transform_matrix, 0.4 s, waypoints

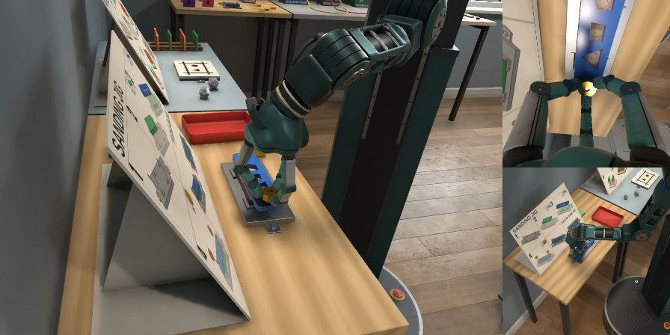R 392 -231 56, -1 1 -100, -14 99 1, 21, tips 0 -18 150, 17 10 151, -16 9 150. Base. Camera 949 -176 432, -85 -14 -51, -21 97 9
matrix: -0.990 -0.140 -0.008 0.392 -0.140 0.990 0.012 -0.231 0.006 0.013 -1.000 0.056; gripper: 0.021; thumb: 0.000 -0.018 0.150; index: 0.017 0.010 0.151; middle: -0.016 0.009 0.150
base: 0.000 0.000 0.000

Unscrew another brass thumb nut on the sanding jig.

matrix: -0.746 -0.666 0.001 0.390 -0.666 0.746 0.003 -0.231 -0.003 0.001 -1.000 0.056; gripper: 0.000; thumb: 0.000 -0.015 0.149; index: 0.013 0.007 0.149; middle: -0.011 0.006 0.148
